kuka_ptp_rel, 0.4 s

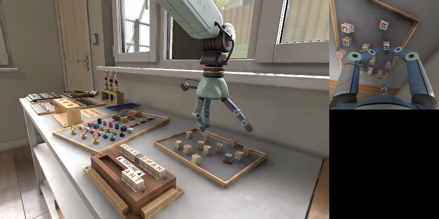R joints 3 53 53 1 64 13, 640 -37 822, 0 0 -100, 96 -29 0, 87, tips 0 -21 147, 18 10 147, -97 56 127. Torso joints 212. Base. Camera 183 -297 1003, 69 68 -25, 71 -71 2

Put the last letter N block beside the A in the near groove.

PTP_REL {A1 0.02, A2 1.13, A3 -1.34, A4 0.30, A5 -0.09, A6 -0.44}
